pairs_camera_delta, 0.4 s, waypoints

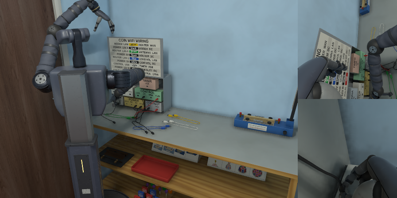R -267 34 2214, 37 44 82, -87 -15 47, 0, tips 15 38 124, 18 58 125, 7 46 62, -10 44 55, -22 42 51. L -308 -467 1712, -13 87 48, -98 -5 -18, 96, tips 15 12 123, 21 -106 124, 4 -106 125, -13 -107 122, -28 -104 102. Base. Camera 1599, -3 -94 -35

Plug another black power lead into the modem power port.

R: position x=+13 y=-5 z=+11 rotation rx=+0.2 ry=+0.3 rz=+0.0 thumb thumb_x=+6 thumb_y=+32 thumb_z=-15 index index_x=+5 index_y=-30 index_z=-17 middle middle_x=+0 middle_y=+0 middle_z=+0 ring ring_x=+0 ring_y=+0 ring_z=+0 little little_x=+0 little_y=+0 little_z=+0 | L: position x=+0 y=+0 z=+1 thumb thumb_x=+0 thumb_y=+0 thumb_z=+0 index index_x=+0 index_y=+0 index_z=+0 middle middle_x=+0 middle_y=+0 middle_z=+0 | base forward=+0 left=+0 turn_left=+0.1
